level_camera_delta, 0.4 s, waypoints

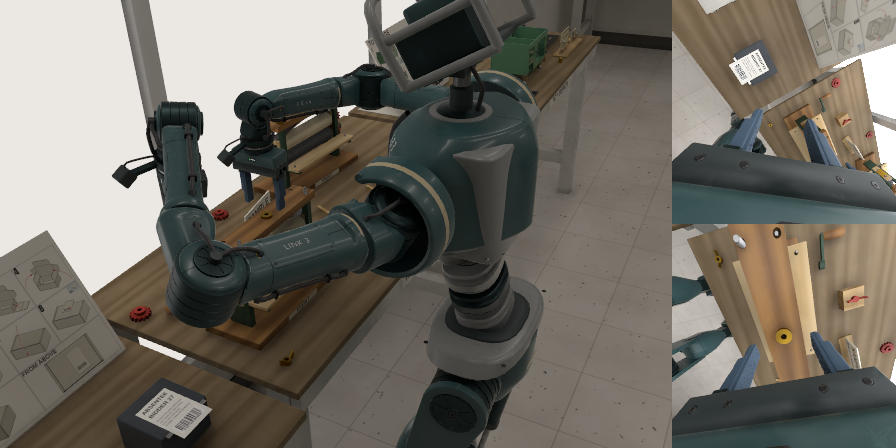R -193 720 1323, 0 100 1, -86 -1 51, 72. L -296 592 989, -21 97 13, -32 -19 93, 58. Base. Camera 986, -3 51 86, 100 5 0

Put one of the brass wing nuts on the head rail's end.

R534500542500518500466 B500500500
